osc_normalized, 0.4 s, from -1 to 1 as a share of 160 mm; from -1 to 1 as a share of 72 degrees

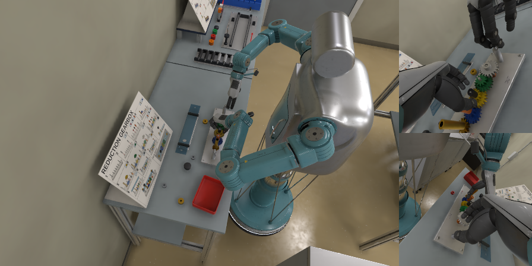R 335 -146 115, 0 0 -100, 13 99 0, 34, tips 15 22 124, 21 72 126, 4 71 125. L 369 -2 79, 0 -6 -100, -90 43 -3, 37, tips 15 -20 125, 21 -73 125, 4 -71 125. Base. Camera 342 798 1180, 9 -56 -82, -97 -23 5

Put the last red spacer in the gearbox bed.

[-0.136, 0.497, -0.173, 0.004, 0.003, 0.042, 0.28, 0.000, 0.000, 0.000, 0.000, 0.000, 0.000, 0.000, 0.000, 0.000, 0.029, 0.280, 0.272, 0.014, -0.001, -0.020, 0.16, 0.000, 0.000, 0.000, 0.000, 0.000, 0.000, 0.000, 0.000, 0.000, 0.000, 0.000, 0.000]
